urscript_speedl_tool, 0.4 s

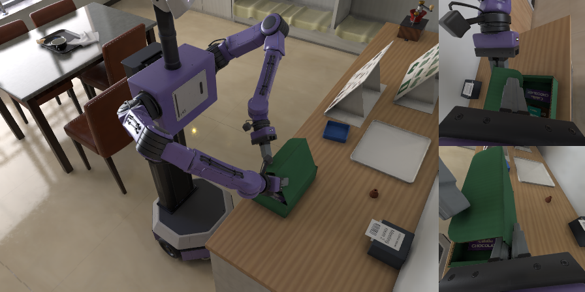R 182 1012 810, 65 57 50, 75 -39 -54, 10. L 129 964 871, 13 59 -80, -58 69 42, 0. Base. Camera 1174, -4 71 71, 100 6 0

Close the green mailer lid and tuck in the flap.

speedl(in_tool([0.000, 0.000, 0.000, 0.00, 0.00, 0.00]), a=5) # right
rq_move(255) # right
speedl(in_tool([-0.013, 0.006, 0.020, 0.00, 0.00, 0.00]), a=5) # left
rq_move(255) # left
set_base([0.000, 0.000, 0.000])
